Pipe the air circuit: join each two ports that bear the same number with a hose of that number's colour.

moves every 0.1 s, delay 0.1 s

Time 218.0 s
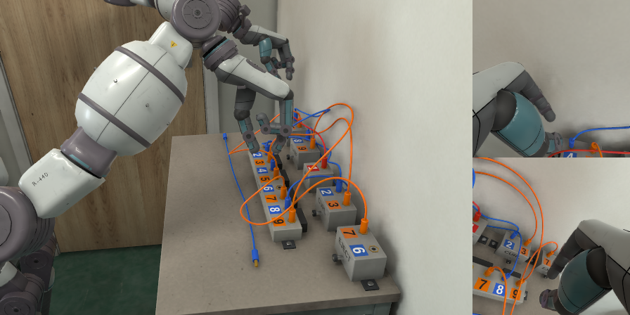C528 R510578413502597477599495487009t521537653i523579655m509554593e407588370 L531582540530587462417504444010t522463653i523421655m509445593e398526613

R496505486481497501500 L497510519499503500500
R496507486480497501500 L498512521499503500500e490500509
R495509486480497501500 L498517521500504501500
R496511485480497500500 L498519522499504501500
R496516486481497500500 L499527522499504501500
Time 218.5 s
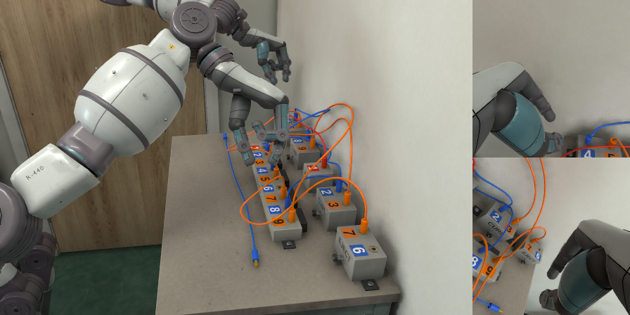C528 R508580404502584446600494494009t521537653i523579655m509554593e407583361 L529588550527587459414502449010t522463653i523421655m509445593e393527617

R495521486481498500500 L500535525499503501500
R495525487482498500500e491495486 L501544523500503501500e497513499
R496528489484497499500e490497487 L502551522500503501500e499515496
R498529492487498499500e491500491 L503554516500503500500e503519492
R498529494490498500500 L503556512500502500500e504524489
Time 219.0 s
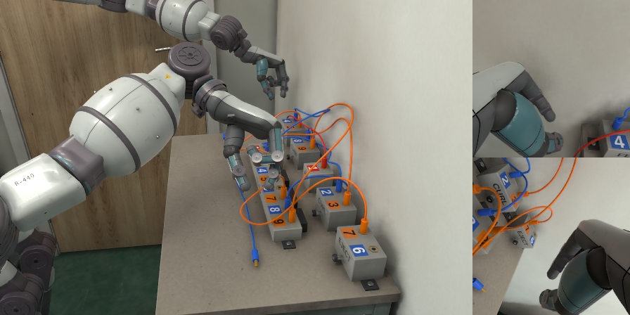C528 R506591396505563423600492501009t521537653i523579655m509554593e402581355 L530608562522587457411500454010t522463653i523421655m509445593e392534616

R499524497493499500500 L503550508500501500500e505522488
R499520498496499500500 L503541505
R499515500 L502529502500500500500
R500509499 L501519500
R500503500 L500508500
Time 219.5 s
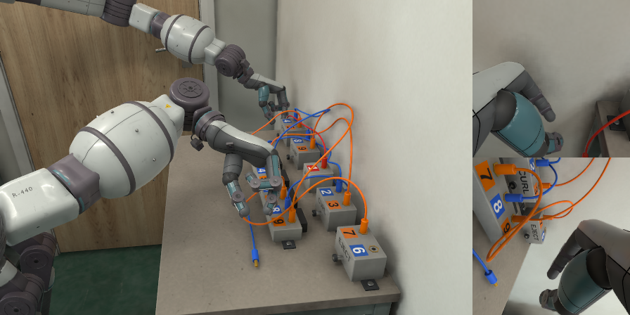C528 R506601395506556417600493502009t521537653i523579655m509554593e400583355 L531629565521587456410500456010t522463653i523421655m509445593e394543611

hold
hold
hold
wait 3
R500499500 L501499500
hold
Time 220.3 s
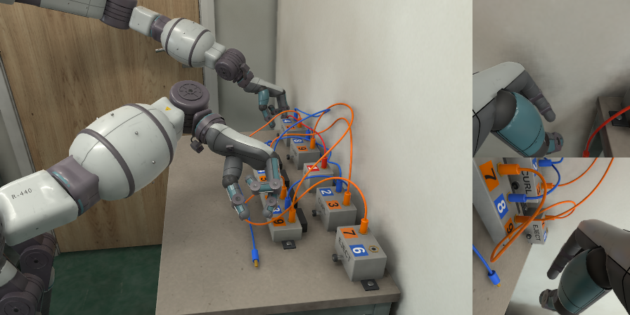C528 R506601395506556417600492503009t521537653i523579655m509554593e400583355 L531630565522587457410500456010t522463653i523421655m509445593e394543611

L500499500
hold
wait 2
L500504499
L499509498500501500500
L498518495499501499500
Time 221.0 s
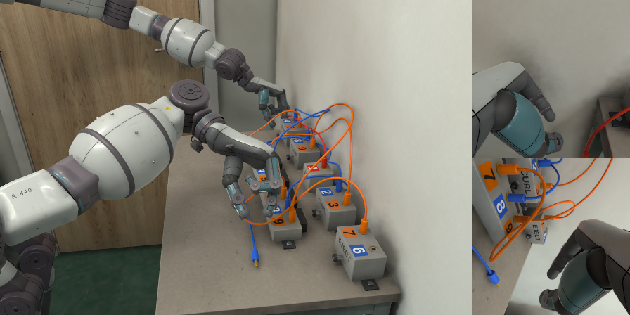C528 R506601395506556417600492502009t521537653i523579655m509554593e400583355 L531630564521587456410500456010t522463653i523421655m509445593e394544611

L498524493
L498532490499501499500e502519489
L499535488499501498500e503521486
L499538487498502497500e502524484
L499537486497502496500e500526483
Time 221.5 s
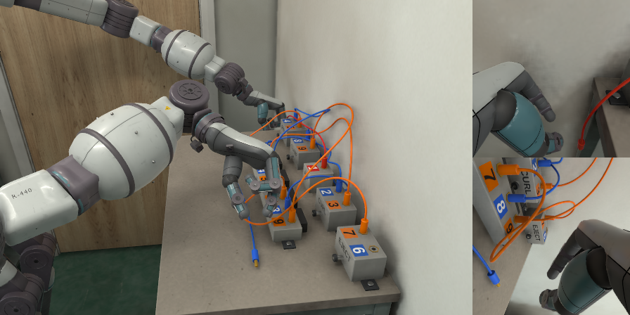C528 R506601395506556417600492502009t521537653i523579655m509554593e400583355 L530645560522586454409501458010t522463653i523421655m509445593e395553605

L500530485497502496500e501524483
L502524486498502496500e501520484
L503515488
L502510492
L502503496500500499500
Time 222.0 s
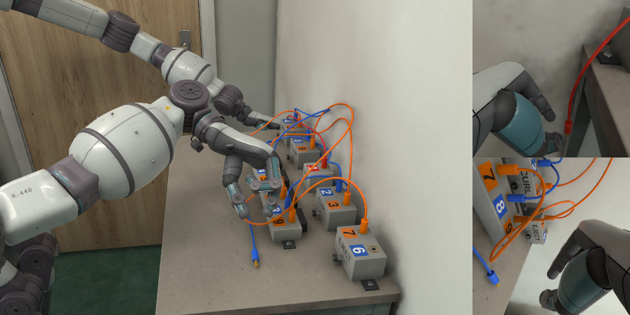C528 R506601395506556417600493502009t521537653i523579655m509554593e400583355 L531657553525583450408504461010t522463653i523421655m509445593e396562598

hold
R500500501
hold
hold
L501501498i500502500
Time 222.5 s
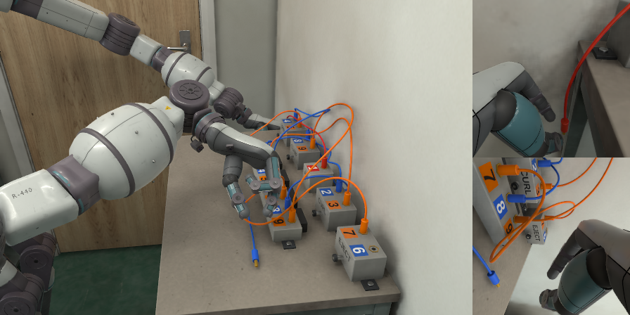C528 R506601395506556417600492502009t521537653i523579655m509554593e400583355 L532657552526583450408505461010t522463653i523421655m509445593e396562597

L503501497t500496499i501505499m500500499
L504500494t500499500i500502500m499500500
L505499492t500499500i500502500
L504499491t500496499i500504499m500500498
L503500493t500499500i500499500m501500500
